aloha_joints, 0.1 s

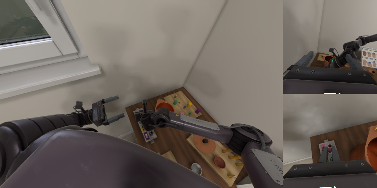R joints 60 12 -99 103 -34 -59 -71, 398 150 97, 53 39 -75, 60 -80 0, 13. L joints -53 3 49 137 -67 37 -154, 291 231 285, 73 -69 4, -69 -72 11, 110. Torso joints 794. Base. Camera 120 31 697, 55 24 -80, 41 -91 0
[-0.926, 0.052, 0.861, 2.393, -1.172, 0.654, -2.685, 1.00, 1.046, 0.212, -1.731, 1.806, -0.601, -1.032, -1.238, 0.12, 0.794, 0.000, 0.000, 0.000]

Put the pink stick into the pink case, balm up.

[-0.926, 0.051, 0.861, 2.393, -1.172, 0.654, -2.686, 1.00, 1.054, 0.177, -1.723, 1.738, -0.595, -0.994, -1.253, 0.09, 0.794, 0.000, 0.000, 0.000]
